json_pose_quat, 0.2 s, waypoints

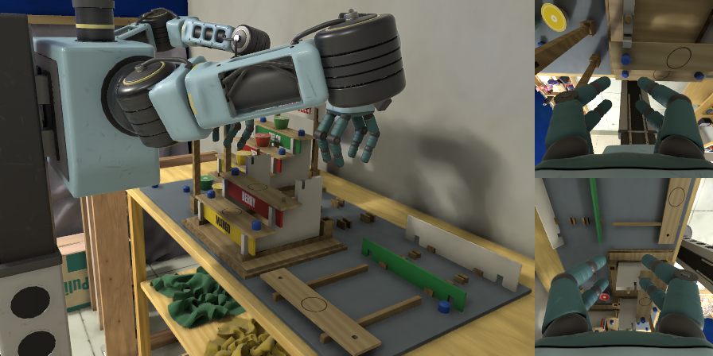R 439 -220 240, 0 1 -100, -100 1 0, 46, tips 19 -31 131, 19 31 131, -19 31 131, -19 -31 131. L 351 78 214, -24 2 -97, 0 -100 -2, 34, tips 18 25 131, 19 -25 131, -19 -25 131, -19 26 131. Base. Camera -164 -862 477, 53 79 -31, 84 -55 3
{"right": {"position": [0.439, -0.220, 0.240], "rotation": [0.002, -0.704, 0.710, 0.002], "gripper": 0.046, "thumb": [0.019, -0.031, 0.131], "index": [0.019, 0.031, 0.131], "middle": [-0.019, 0.031, 0.131], "ring": [-0.019, -0.031, 0.131]}, "left": {"position": [0.351, 0.078, 0.214], "rotation": [0.008, -0.993, -0.003, 0.119], "gripper": 0.034, "thumb": [0.018, 0.025, 0.131], "index": [0.019, -0.025, 0.131], "middle": [-0.019, -0.025, 0.131], "ring": [-0.019, 0.026, 0.131]}, "base": [0.000, 0.000, 0.000]}

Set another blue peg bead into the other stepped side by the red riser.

{"right": {"position": [0.459, -0.262, 0.240], "rotation": [0.000, -0.704, 0.710, -0.002]}, "left": {"position": [0.349, 0.107, 0.266], "rotation": [0.010, -0.994, -0.018, 0.110], "gripper": 0.036, "index": [0.019, -0.026, 0.131], "middle": [-0.019, -0.026, 0.131]}}
